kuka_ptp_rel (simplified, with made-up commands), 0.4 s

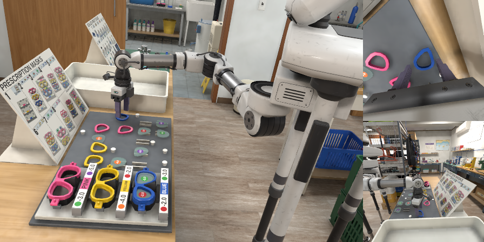R joints 53 100 -94 84 -79 88 27, 808 -112 45, -1 0 -100, 5 -100 0, 64. Torso joints 594. Base. Camera 252 901 619, 25 -85 -46, -94 -33 11

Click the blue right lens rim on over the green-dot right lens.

PTP_REL {A1 0.00, A2 -0.45, A3 -0.42, A4 0.06, A5 -0.40, A6 -0.47, A7 0.01}
